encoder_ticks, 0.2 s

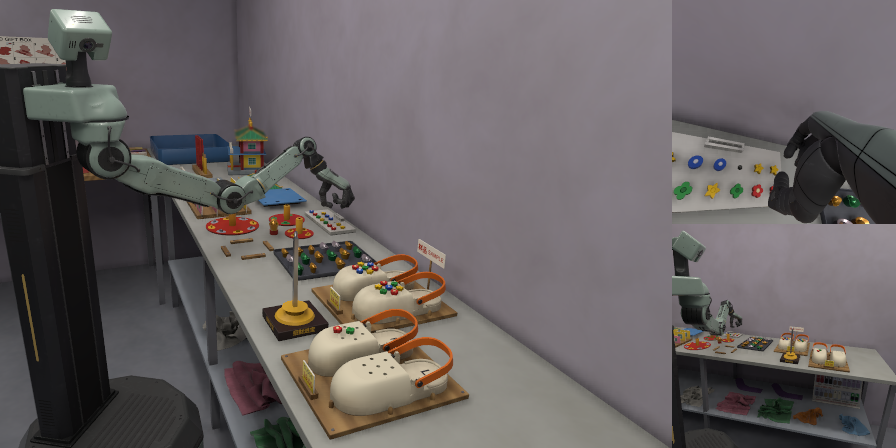R joints -48 59 61 -23 -90 35, 653 546 88, 0 0 -100, 99 13 0, 13, tips 22 34 129, 24 80 131, 8 52 89, -13 48 79. Torso joints 443. Base. Camera 907 -1290 667, -13 94 -33, 99 15 4
1498,2721,2737,1785,1022,2443,13,22,34,129,24,80,131,8,52,89,-13,48,79,443,0,0,2048

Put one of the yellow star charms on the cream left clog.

1482,2745,2628,1737,1067,2558,13,22,33,129,24,80,131,8,52,89,-13,48,79,443,0,0,2048
